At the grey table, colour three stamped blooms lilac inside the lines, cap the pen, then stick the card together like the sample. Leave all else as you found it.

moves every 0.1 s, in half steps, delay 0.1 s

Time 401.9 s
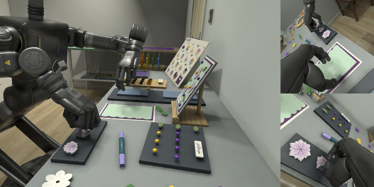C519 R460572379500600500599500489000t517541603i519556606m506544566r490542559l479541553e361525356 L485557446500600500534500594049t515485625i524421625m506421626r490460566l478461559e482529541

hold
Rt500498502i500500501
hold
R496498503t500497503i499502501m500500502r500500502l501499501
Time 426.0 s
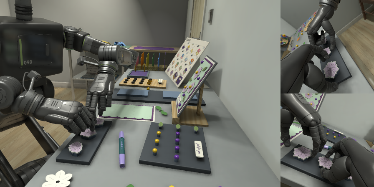C519 R460571380537588530593465488016t514526624i515571625m506543574r490540566l478539560e343542353 L466570400499599486513514598066t515494625i524413625m506413626r490460566l478461559e485539506

hold
Rt501493500
hold
L499500502502500501500
Rt500494501 L500506500509500500500
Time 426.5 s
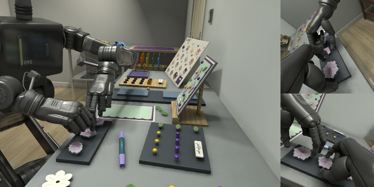C519 R460571380537588530593465488018t515524624i515571625m506543574r490540566l478539560e343542353 L465570400499599486513514598066t515494625i524413625m506413626r490460566l478461559e485539506

R498502504t500494501 L500512500513500497500
R499502502499500497500 L498512499514500498500
L497512501512500499500
Rt500493501 L499512502
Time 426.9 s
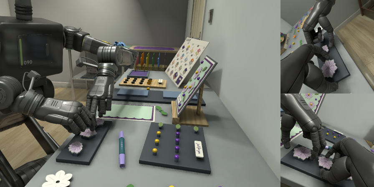C519 R460571380538588529592464488019t516523624i515571625m506543574r490540566l478539560e343542353 L465573400499600496513504599067t515494625i524413625m506413626r490460566l478461559e484538501

R500502504t499493501 L499512502
L499512502
L501512503
hold
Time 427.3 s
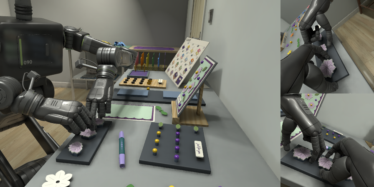C519 R461571380538588529592464488019t515523624i515571625m506543574r490540566l478539560e343542353 L465574399500600495513505599066t515494625i524413625m506414625r490460566l478461559e484538501

Lm500498501
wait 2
R501504503t500498501
R501504503499500497500t500505499i500494499m500500499r500500499l501500499
R503504504t501512497i501488497m500500497r500500497l501500497 Lm499497501
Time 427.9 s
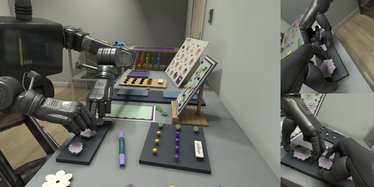C519 R461571380539587529592463488019t515523624i515570625m506543574r490540566l479539560e343542353 L465574399499600495513505599066t515494625i524413625m507414625r490460566l478461559e484539502

R504504502t501513497i501487497 Li500499500
R504498500503500504500t501515496i502486496m500500497r500500497
R504492500502502510500t501514496i502490497m500500497r500500497l500500498 Lm500496502
R506492501502502517500t500515496i501491498m500500497l500500498 Li500499500
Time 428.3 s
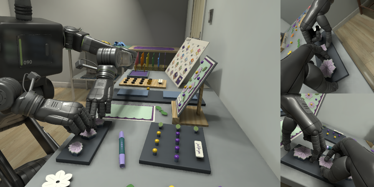C519 R460572380536588530593466488003t517531623i517554621m507543570r490540563l479539556e344542353 L465574399499600495513505599066t515494625i524413625m506414625r490460566l478461559e484539502

R509490500502500522500t500515496m500500497r500500497l501501498
R508490497502500522500i500496499m500500497r500500497l501501498 L501512503
R507492499501500516500t499513497m500500497l500501498
R505494498500500509500t499508498i500501501m500500497r500501497l500500498e515488497 Lm500496502
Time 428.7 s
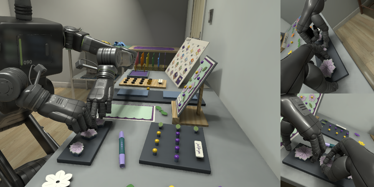C519 R461571380524592531597479487000t517537622i518550620m507544566r491540559l479540554e349540352 L466574399500600494513506599067t515494625i524412625m506413625r490460566l478461559e484539502

Rt499502500i499506503m500500497l500500498
Rt499500500i499507503m500501498l500501499
Rt498492502i498513504m500500506r499499505l500499504 Lm501496501
R502496501500500500500t497492502
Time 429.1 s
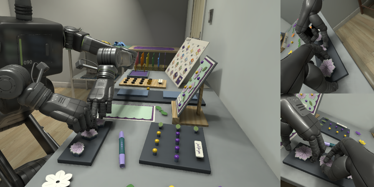C519 R461571380522592532597481487005t516532624i516560625m507544567r490540560l479540554e350539352 L466574399500600494513506599067t515494625i524412625m506412625r490460566l478461559e484539502

Rt498492502
Rt499497501r500500502l500500502 Lm501497501
Rt500501500m499500502r500500502l500500502
hold
Rm500500502r500500502l500500502 Lm501498502
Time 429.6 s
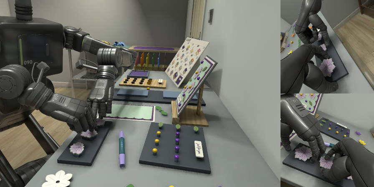C519 R461571380522592532597481487010t515529625i516564626m506543572r490540565l478539559e350539352 L466574399500600494513506599068t515494625i524412625m506411625r490460566l478461559e484539502

Rm500500502r500500502 Li500501500
Rm500500502
Rm500500502l501500501
Lm501499501
L497512505
R498498499500500496500t500498500i499502500
R498498499497498487500
R497502496497496480500t500495500i499504500 Lm501500501
